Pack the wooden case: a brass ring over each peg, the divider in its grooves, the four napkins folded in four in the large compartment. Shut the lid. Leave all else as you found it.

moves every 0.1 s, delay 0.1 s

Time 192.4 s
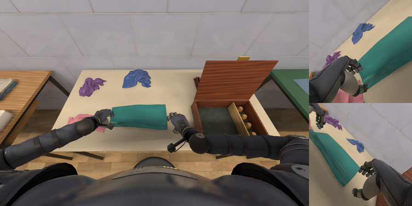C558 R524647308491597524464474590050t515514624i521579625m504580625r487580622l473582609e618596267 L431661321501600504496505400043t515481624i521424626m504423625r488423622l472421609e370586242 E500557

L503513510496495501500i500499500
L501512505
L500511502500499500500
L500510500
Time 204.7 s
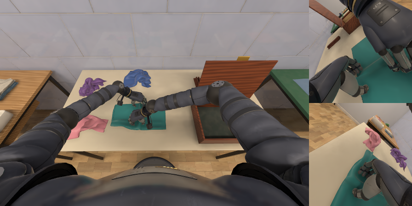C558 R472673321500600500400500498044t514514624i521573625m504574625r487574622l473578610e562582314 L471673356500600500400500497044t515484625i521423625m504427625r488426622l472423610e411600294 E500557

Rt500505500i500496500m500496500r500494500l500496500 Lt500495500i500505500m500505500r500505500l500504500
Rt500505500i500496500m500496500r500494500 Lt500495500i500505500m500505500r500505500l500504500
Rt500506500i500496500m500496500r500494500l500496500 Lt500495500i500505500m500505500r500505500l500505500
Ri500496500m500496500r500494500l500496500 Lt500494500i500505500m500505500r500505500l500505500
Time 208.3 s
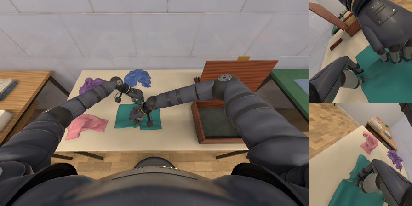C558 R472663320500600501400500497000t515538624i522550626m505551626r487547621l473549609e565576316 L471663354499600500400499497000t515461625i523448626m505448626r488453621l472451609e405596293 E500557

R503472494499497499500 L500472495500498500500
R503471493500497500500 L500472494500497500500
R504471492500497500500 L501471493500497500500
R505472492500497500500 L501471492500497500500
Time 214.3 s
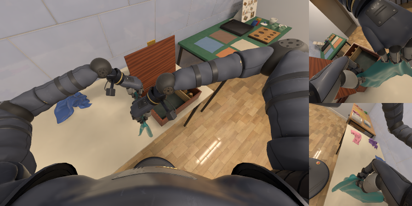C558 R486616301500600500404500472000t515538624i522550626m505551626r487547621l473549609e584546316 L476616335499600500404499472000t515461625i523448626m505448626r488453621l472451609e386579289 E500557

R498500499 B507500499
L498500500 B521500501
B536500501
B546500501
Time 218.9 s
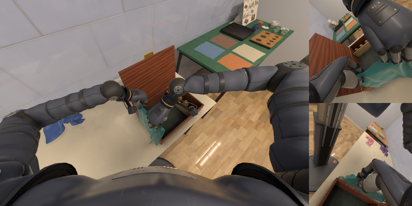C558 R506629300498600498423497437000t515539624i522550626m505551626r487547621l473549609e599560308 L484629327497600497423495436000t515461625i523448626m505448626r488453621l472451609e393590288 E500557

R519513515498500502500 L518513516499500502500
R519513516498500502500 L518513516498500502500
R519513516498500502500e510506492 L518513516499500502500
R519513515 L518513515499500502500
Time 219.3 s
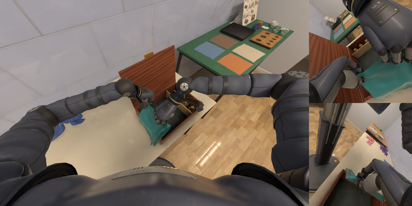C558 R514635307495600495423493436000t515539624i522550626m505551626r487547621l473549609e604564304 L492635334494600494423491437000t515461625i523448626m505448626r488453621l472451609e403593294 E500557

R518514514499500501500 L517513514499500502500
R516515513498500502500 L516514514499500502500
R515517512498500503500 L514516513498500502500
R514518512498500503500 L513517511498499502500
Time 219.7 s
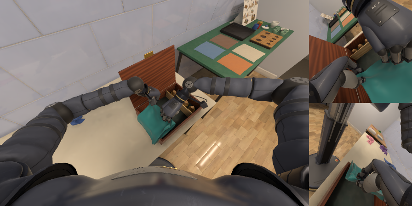C558 R521641314491599492424489436000t515539624i522550626m505551626r487547621l473549609e606569301 L499641341490599492423487437000t515461625i523448626m505448626r488453621l472451609e413595299 E500557

R514518511498500502500 L512518510499500502500
R513518510498500502500 L512519510499500503500
R512519510498500502500 L512518511498500503500
R512519510498500502500e497509499 L512517511498500502500
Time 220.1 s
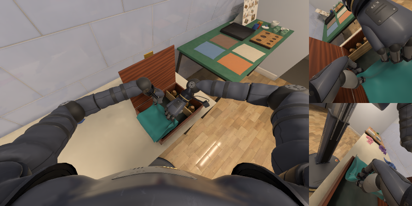C558 R527649318487599489424483437000t515539624i522550626m505551626r487547621l473549609e606574299 L505650345486598489424482437000t515461625i523448626m505448626r488453621l472451609e422597301 E500557

R513517511498500502500e496507500 L512517511498500502500e520499507
R514516511498500502500e496508499 L513516511498500502500
R514514511499500502500 L514513512499500502500
R514513511499500502500 L514512511499500502500
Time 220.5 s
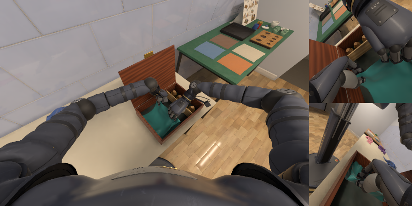C558 R532656322484598486425479437000t515539624i522550626m505551626r487547621l473549609e605577299 L509656349484598485425478438000t515461625i523448626m505448626r488453621l472451609e429597303 E500557

R514512511498500502500 L513511511499500502500
R513512510 L512511511499500502500
R510509508499500501500 L509508509
R506505505 L506505506
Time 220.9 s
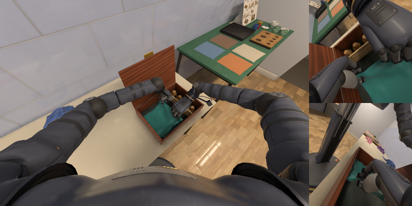C558 R537661327481597484426475438000t515539624i522550626m505551626r487547621l473549609e602581299 L515662354480597483426474439000t515461625i523447626m505448626r488453621l472451609e440596305 E500557

R503502502
L501500500500500500500
R500500500
hold
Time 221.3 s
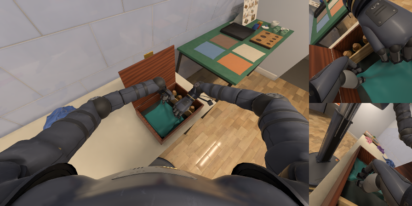C558 R539663329481597483426475438000t515539624i522550626m505551626r487547621l473549609e601582300 L517663356480596483426474438000t515461625i523447626m505448626r488453621l472451609e443596305 E500557

hold
hold
Rt504533483i497481491m500489494 Lt504464482i496518491r500499500
Rt503522491i498489495m500495496r500503501l499504501 L499499501t502476490i497511495m499506497r500496501l500496501
Rt501506498i499503500m500503499r500508501l499507501 Lt500494497i498501498m499498498r500492501l500493501
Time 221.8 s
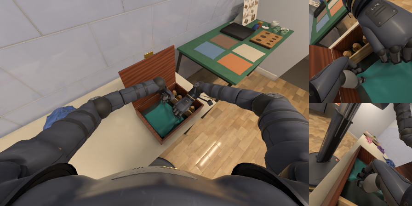C558 R539663329481597484426475438000t514539624i521550626m503550626r487547621l473549609e601582300 L517663356480596483426474438000t515460625i522447626m505448626r488453621l472451609e443596305 E500557

Rt501498500i500507500m501507500r500508500l500508500 Lt500503499i499497499m499495499r500492500l500491500
R500500500r501507500 Li499497499m500496499r500493500
Rt501496501i500505499m501504500l501504500 L500500500t500504500i499497500m500497500l500496500
Rt500495501i500504500m500504500r500505500l500506500 Lt500505500i500496500m500496500r500495500l500495500
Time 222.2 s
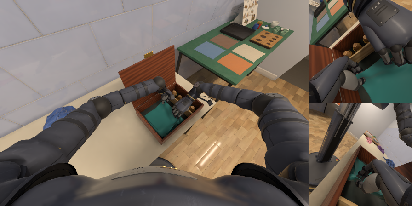C558 R539663329481597483426475438004t515538624i521557626m504557625r488557622l472557609e601582300 L517663356480596483426473438004t515462624i521444625m504443625r488443622l472442609e443596305 E500557

R499499501
Rt500498500l500503500 L500500500i500498500r500498500
hold
R500500500t500497500i500503500m500503500r500503500l500503500 Lt500503500i500497500m500497500r500497500l501497500
hold
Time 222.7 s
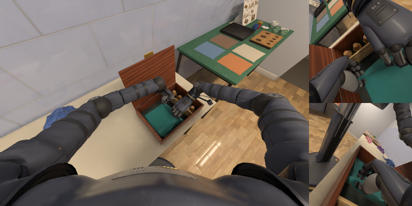C558 R539663329481597483426475438011t515534625i521560626m504560625r487561622l472563609e601582300 L517663356480596483426474438012t515467624i521440625m504440625r488440622l472438609e443596305 E500557

R500500501m500502500 L500499500m500498500l500498500
hold
Rt500497500i500503500m500503500r500503500l500503500 L500500501t500503500i500497500m500497500r500497500l500497500
hold
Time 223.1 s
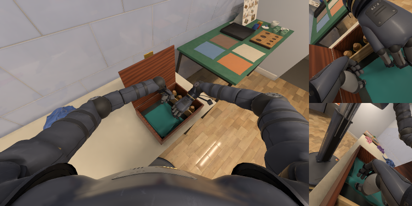C558 R539663330481597484426475438017t515531625i521563626m504563625r487563622l472565609e600582300 L517663356480596483426474438017t515469624i521437625m504437625r488437622l472435609e443596305 E500557

hold
L500499500
Rt500497500i500503500m500503500r500503500l500503500 Lt500503500i500497500m500497500r500497500l500497500
R500499501
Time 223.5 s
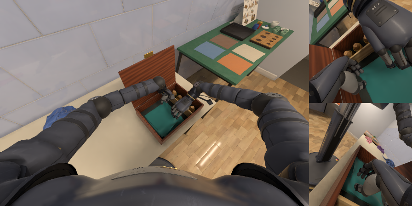C558 R539663330481597484426475438022t515528625i521566626m504566625r487566622l472568609e600582300 L517663357480596483426474438023t515472624i521435625m504434625r488434622l473432609e444596306 E500557

R500498502t500495500i500504500m500504500r500504500l500504500 L500499501t500505500i500495500m500496500r500496500l500495500
R501496502 L501496503r500497500l500497500
R503493503i500503500m500503500r500503500l500503500 L504493504m500497500r500497500l500497500
R506489505 L506489505
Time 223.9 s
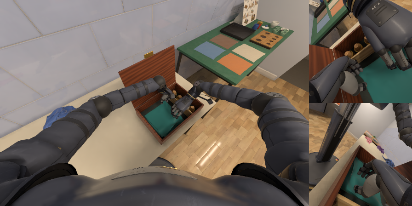C558 R540661331481597484426475438032t515523625i521570626m504571625r487571622l472573609e601581300 L518661358480596483426474438033t514477624i521429625m504429625r487429622l473427609e445595306 E500557

R508486506t500498500i500502500m500502500r500502500l500502500 L507486505t501502500i500498500m500498500r500498500l500498500
R508483506e506488501 L508483505501500500500
R507480504501500499500 L507480505501500499500
R505478502502500497500 L505477503502500498500
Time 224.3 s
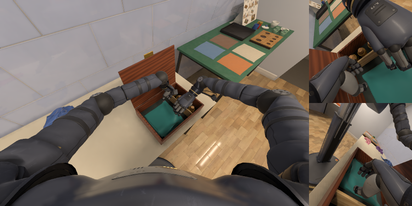C558 R543655333481597484426475438035t515522625i521572626m504572625r487573622l472575609e602578300 L520655360480597484426474438036t515478624i521428625m504428625r487427622l472425609e447593307 E500557

R503475500503500497500 L503475499503500497500
R502472498503500496500 L501472497503500496500
R502474497503501496500 L499474496503500496500
R501483497502503497500e510486496 L495483494502499497500
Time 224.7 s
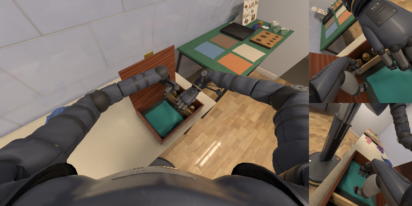C558 R545642333487599489424483437036t515521625i521572626m504572625r487573622l472575609e609570298 L522642360486598488424482437036t515479624i521427625m504428625r487427622l472425609e441590309 E500557

R501489498500507498500l500501500e510489494 L490490491501499498500
R503488498500511498500e513489491 L483489487501499498500
R504485498501513497500i500501500m500501500r500501500e516489487 L477485483502499497500m500499500r500499500l500499500
R504483497501514497500e517489485 L475483480502498497500
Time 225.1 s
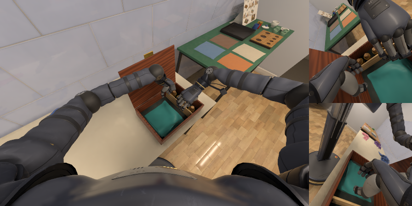C558 R546637332489599492415487449036t515521625i521572626m504573625r487573622l472575609e615564294 L515637354490599491425486435036t515479624i521427625m504427625r487427622l472425609e430591307 E500557

R503483496501515497500t500499500e516488484 L475482479502498497500t500501500i500499500e465498492
R504483497501515497500 L475483480502498497500e466496491
R505483497501515497500l500501500 L475483481502498498500l500499500
R504483497502515496500 L475483481502499498500
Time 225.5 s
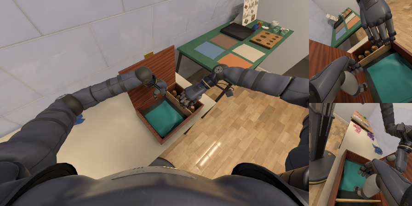C558 R548630331492600495406491467037t514521625i521573626m504573626r487574622l472575609e620561289 L506630346494600494426492433038t515479624i521427625m504427625r487426622l472424609e418591304 E500557

R504483497502514496500t501499500i500501500m500501500r500501500 L475483481502499497500t500501500m500499500r500499500
R504483497501514497500 L475483480502498497500
R504483497501515497500 L474484482502498498500i500499500
R503484497501515497500t500499500 L473484485501498499500
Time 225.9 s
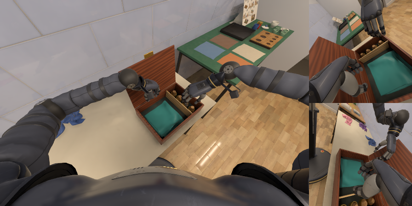C558 R550623330497600499401497489039t515520625i522574626m504574626r487575622l472576609e626556282 L495622338499600499428498431039t515480624i521426625m504426625r487425622l472424609e404589298 E500557

R503485496500515498500i499501500r500501500l500501500 L471485487500498499500t500501500m500499500r500499500l500499500
R503486495500515499500 L470486489500498499500
R503486495500515500500t500499500i500501500m500501500 L469486490i500499500l500499500
R503486494500515500500 L468486491500499500500
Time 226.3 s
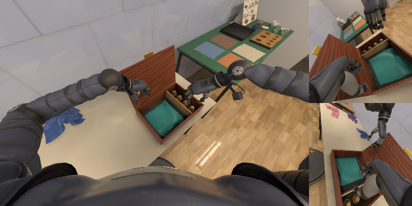C558 R551616328500600500401500512040t515519625i521575626m504574626r487575622l472577609e630552275 L482616332500600500430500428041t515481624i521425625m504425625r487424622l472423609e392586290 E500557

R503486494500515500500r500501500l501501500e508492484 L468487492500498500500t500501501l500499500
R503486494500515500500e506492484 L468487493500498500500
R503486494500515500500t500499500i500501500m500501500l500501500 L468487493500498500500m500499500r500499500
R502487494500515500500 L468487492499498500500t500501500
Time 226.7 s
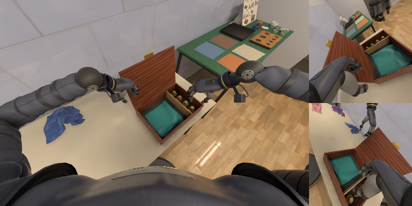C558 R552611326500600500406500535041t515519625i521575626m504575626r487576622l473578609e633550268 L468611329500600501432501427042t515482625i521425625m504425625r487424622l472422609e380579280 E500557

R502486494500516500500l500501500 L468487493499498500500i500499500l500499500
R503486494500516500500t500499500 L468487493500498500500
R503487494500515500500i500501500m500501500r500501500l500501500 L468487493500498501500m500499500r500499500
R503487494500514500500 L469487492499498501500
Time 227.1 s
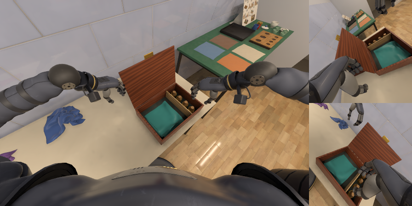C558 R554605323500600500417500556043t515518625i521576626m504576626r487576622l473579609e636549262 L453605325500600500434500425044t515483624i521424625m504424625r487424622l472421609e370570268 E500557

R503488495500513500500 L473488493500498500500
R502491497500510500500 L480492496
R501495498500506500500 L487495498
hold
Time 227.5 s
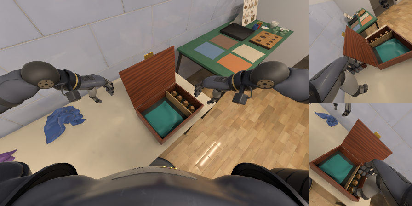C558 R555600321499600501428499569044t515517625i521577626m504577626r487577622l472579609e637548258 L443600323500600501436501423044t515483624i521424625m504423625r487423622l472421609e365561256 E500557

R500500500
hold
hold
B500500502
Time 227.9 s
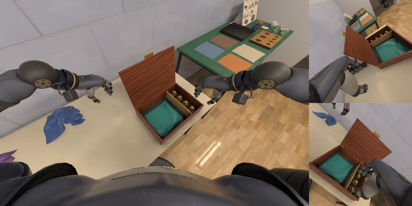C558 R555600321499600500429499570044t515517625i521577626m504577626r487577622l472579609e637548257 L442600323500600500436500423044t515483624i521424625m504423625r487423622l472421609e364560255 E500557

B500500508
B500500517
B500500528
R498500501 L498500499 B500500538
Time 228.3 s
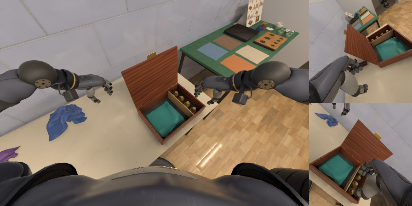C558 R555600321499600500429499570044t515517625i521577626m504577626r487577622l472579609e637548256 L442600323500600500436500423044t515483624i521424625m504423625r487423622l472421609e364560256 E500557

L498500499500499500500 B500500547
B500500555
B500500562
B500500568
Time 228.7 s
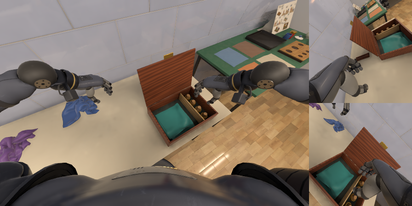C558 R554600321499600500429499570044t515517625i521577626m504577626r487577622l472579609e638548254 L442600323500600500437500423044t515483624i521424625m504423625r487423622l472421609e365560258 E500557

L499500499 B500500572
B500500576
B500500578
R499499500 B500500579
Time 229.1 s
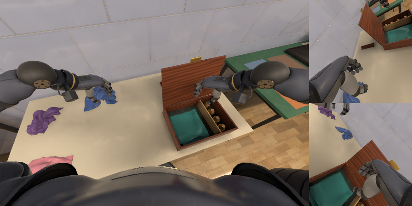C558 R554600321499600500429499570044t515517625i521577626m504577626r487577622l472579609e638548253 L442600322500600500437500423044t515483624i521424625m504423625r487423622l472421609e365560258 E500557

B500500579
B500500577
B500500573
B500500569
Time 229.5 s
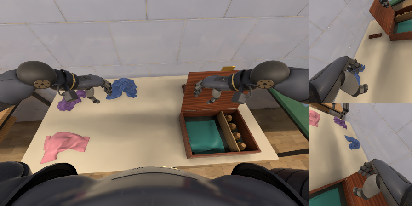C558 R554600321500600500429500570044t515517625i521577626m504577626r487577622l472579609e638548254 L442600322500600500437500423044t515483624i521424625m504423625r487423622l472421609e365560258 E500557

R501500499 B500500563
B500500556
L501499500 B500500548
B500500539
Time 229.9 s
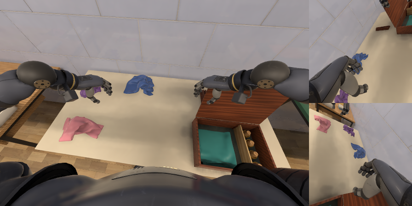C558 R554600321500600500429500570044t515517625i521577626m504577626r487577622l472579609e638548255 L442600322500600500437500423044t515483624i521424625m504423625r487423622l472421609e365560257 E500557

B500500529
L501500501 B500500519
R501500499 B500500509
R502500499 L501500500
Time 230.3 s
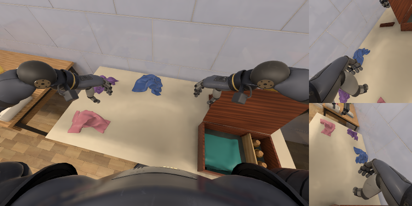C558 R554600321500600500429500570044t515517625i521577626m504577626r487577622l472579609e637548257 L442600323500600500437500423044t515483624i521424625m504423625r487423622l472421609e364560255 E500557

hold
hold
hold
L500500500
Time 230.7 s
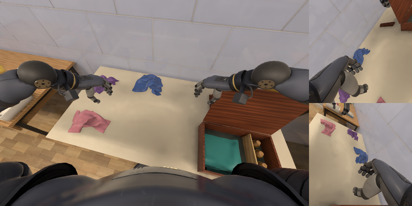C558 R555600321499600500429499570044t515517625i521577626m504577626r487577622l472579609e637548257 L442600323500600500437500423044t515483624i521424625m504423625r487423622l472421609e364560255 E500557

hold
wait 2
Rt500495501i499506501m500494497r500498499
Rt500486501i497516501m501478484r501483491l502490499
Rt500477500i495524499m502469465r502467473l504473489
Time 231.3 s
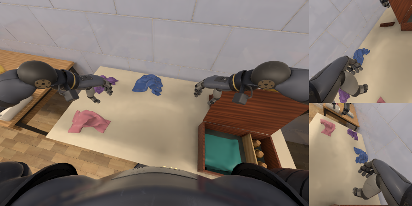C558 R555600321500600500429499570049t515512626i520584627m504567620r487571619l473577609e637548257 L442600323500600500437500423044t515483624i521424625m504423625r487423622l472421609e364560255 E500557

Rt500477498i495521497m502476458r502468456l506462469
Rt500484497i497512497m502490468r502483457l504472457
Rm501498488l502490465
Rm500500494l501499485
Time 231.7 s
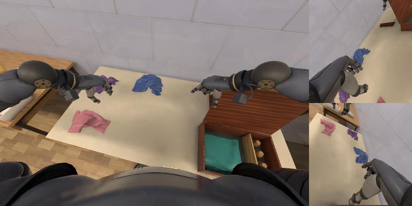C558 R555600321500600500429499570070t515489623i515605624m506544578r490540572l478538571e637548257 L442600323500600500437500423044t515483624i521424625m504423625r487423622l472421609e364560255 E500557

hold
R500501500r500500498l500500498 L500501500
R500506500l500500498e500506500 L500506500e500506500
R500513500r500500499l500500498e500514500 L500513500e500514500
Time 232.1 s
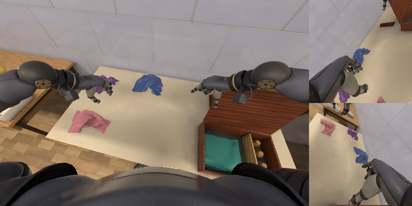C558 R555600321500600500429499570072t515487623i515605624m506544574r490540566l479539562e637548257 L442600323500600500437500423044t515483624i521424625m504423625r487423622l472421609e364560255 E500557

R500520500l500500498e500519500 L500520500e500519500
R500525500e500521500 L500525500e500521499
R500523500e500520500 L500523500e500520499
R500518500e500517500 L500518500e500517500
